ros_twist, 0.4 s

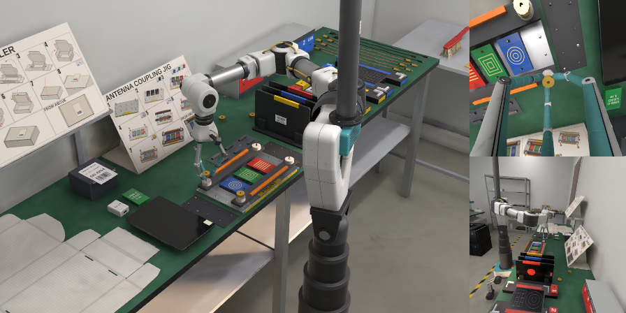R 473 -147 67, -1 0 -100, 89 45 -1, 21, tips 0 -16 199, 15 9 200, -15 9 200. Base. Camera -358 1534 1368, 33 -77 -55, -92 -40 0

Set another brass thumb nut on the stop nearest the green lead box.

twist: {linear: {x: -0.004, y: 0.001, z: -0.014}, angular: {x: 0.01, y: -0.02, z: 0.00}}
gripper: {position: 0.006}
thumb: {thumb_x: 0.000, thumb_y: 0.000, thumb_z: 0.000}
index: {index_x: 0.000, index_y: 0.000, index_z: 0.000}
middle: {middle_x: 0.000, middle_y: 0.000, middle_z: 0.000}
cmd_vel: {linear: {x: 0.000, y: 0.000}, angular: {z: 0.000}}
